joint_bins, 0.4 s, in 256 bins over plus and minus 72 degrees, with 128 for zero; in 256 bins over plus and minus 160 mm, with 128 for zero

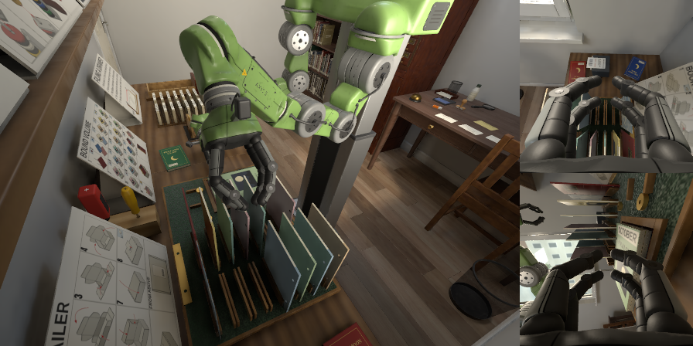R joints 10 -9 56 32 122 -122 118, 490 -18 102, -1 99 -15, 3 -15 -99, 10, tips 18 -12 146, 18 14 146, -18 14 146, -18 -12 146. L joints 13 28 74 31 74 144 -97, 556 484 415, 0 72 -69, 100 0 0, 14, tips 18 15 147, 18 -15 147, -18 -15 147, -18 15 147. Torso joints 721. Base. Camera 655 717 695, -33 -67 -66, -91 40 5

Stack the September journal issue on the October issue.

125 111 136 147 142 131 99 27 129 127 128 128 128 128 128 128 128 128 128 129 128 128 128 128 128 128 128 28 128 128 128 128 128 128 128 128 128 128 128 128 128 128 128 128
